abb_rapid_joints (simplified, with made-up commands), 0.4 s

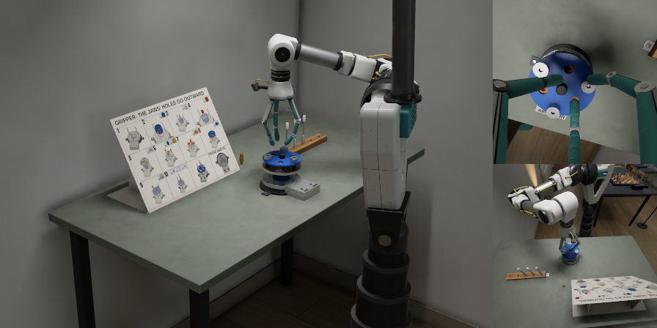R joints 35 78 -19 109 -96 106 -36, 420 -415 148, 0 0 -100, -51 -86 0, 37, tips 0 -26 199, 21 13 200, -21 12 200. Torso joints 305. Base. Camera -204 1749 1043, 29 -87 -40, -95 -32 1
MoveAbsJ [35.5,77.7,-18.8,108.8,-96.5,105.7,-36.3], v10, fine, tool0;
g_MoveTo 37.3;
Set_thumb [0.0,-25.7,199.4];
Set_index [21.5,13.4,200.1];
Set_middle [-21.1,11.7,199.8];
Set_torso [304.7];
Set_base [0.0,0.0,0.0];

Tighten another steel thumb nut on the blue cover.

MoveAbsJ [42.4,75.5,-25.3,109.3,-96.8,106.6,-85.5], v80, fine, tool0;
g_MoveTo 35.4;
Set_thumb [0.0,-24.0,200.1];
Set_index [20.4,11.9,200.1];
Set_middle [-21.0,11.4,199.8];
